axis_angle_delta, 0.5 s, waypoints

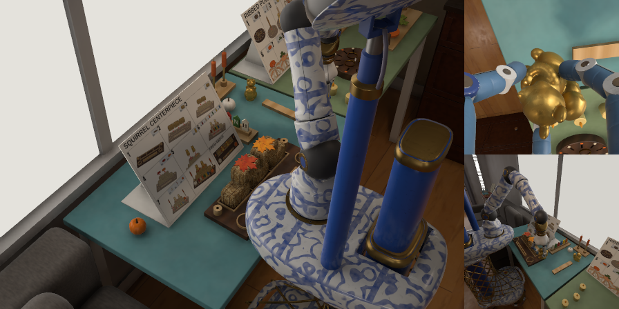R 259 -415 192, 1 -1 -100, 75 -66 2, 37, tips 0 -25 146, 23 13 147, -24 14 147. Base. Camera -296 935 1320, 40 -60 -70, -84 -55 -1

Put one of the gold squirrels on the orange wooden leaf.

position: 4.3 18.1 0.7; rotation: 0.01 -0.01 1.00 31.2; gripper: 2.3; thumb: 0.0 1.4 -0.6; index: -2.0 -1.1 -0.9; middle: 1.9 -1.1 -0.9
base: 0.0 0.0 0.0
